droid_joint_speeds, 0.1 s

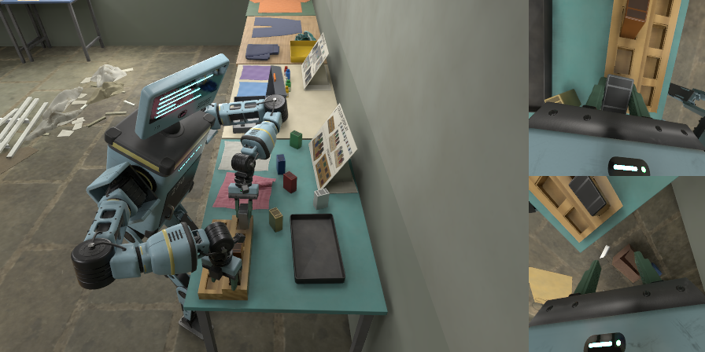R joints 143 64 -121 114 102 -83 -41, 434 -344 1008, -2 1 -100, 100 -8 -2, 60. L joints 122 25 -105 127 78 -56 31, 357 -10 954, 11 -38 -92, -97 -25 -1, 37. Torso joints 440. Base. Camera 791 -898 1975, -28 71 -64, 94 35 -2

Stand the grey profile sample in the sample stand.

[0.00, -0.01, 0.00, -0.01, 0.00, 0.00, 0.00, 0.45, 0.00, 0.00, 0.00, -0.01, 0.00, 0.00, -0.01, 0.75, 0.000, -0.083, -0.045, 0.25]
